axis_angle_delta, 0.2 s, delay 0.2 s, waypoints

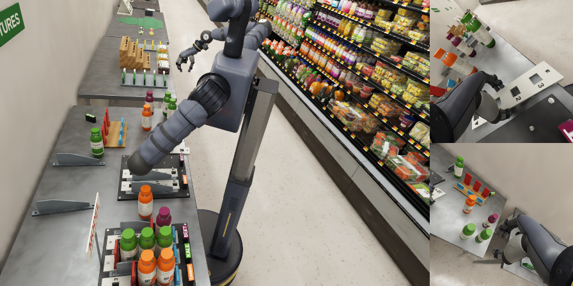R 369 -433 319, 0 0 -100, 91 42 0, 32, tips 15 23 124, 24 70 126, 6 70 125, -10 40 66, -22 39 59. L 316 -52 15, 0 0 -100, -38 92 0, 50, tips 15 -14 124, 23 -79 125, 6 -79 125, -10 -40 59, -21 -39 53. Base. Camera -98 1010 921, 12 -80 -59, -95 -25 16

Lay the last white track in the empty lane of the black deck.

right position: 0.0 0.0 0.1; thumb: 0.0 0.0 0.0; index: 0.0 0.1 0.0; ring: 0.0 0.0 0.0; little: 0.1 0.0 -0.1
left position: 0.1 0.2 5.6; rotation: -0.02 -0.03 -1.00 10.4; gripper: 3.5; thumb: 0.2 -2.5 -0.5; index: -0.1 1.5 -0.2; middle: -0.1 1.2 -0.3; ring: 0.0 -0.1 -0.1; little: 0.0 -0.1 -0.1
